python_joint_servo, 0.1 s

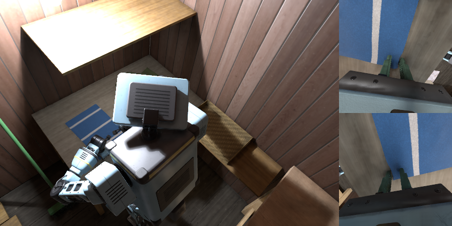R joints 97 25 -120 109 64 -61 3, 370 -100 14, 7 1 -100, 100 3 7, 23. L joints 56 31 -72 111 44 -93 -17, 364 110 14, 7 0 -100, -100 -2 -7, 23. Torso joints 481. Base. Camera -294 366 1446, 35 -47 -81, -70 -70 11
right.servo_j([1.686, 0.436, -2.095, 1.910, 1.115, -1.069, 0.049])
right.gripper.move(0.023)
left.servo_j([0.979, 0.534, -1.257, 1.940, 0.766, -1.625, -0.298])
left.gripper.move(0.023)
torso.move(0.481)
base.move(0.000, 0.000, 0.000)

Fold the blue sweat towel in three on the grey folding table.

right.servo_j([1.684, 0.433, -2.091, 1.881, 1.140, -1.059, 0.017])
right.gripper.move(0.014)
left.servo_j([0.985, 0.530, -1.256, 1.924, 0.765, -1.620, -0.307])
left.gripper.move(0.015)
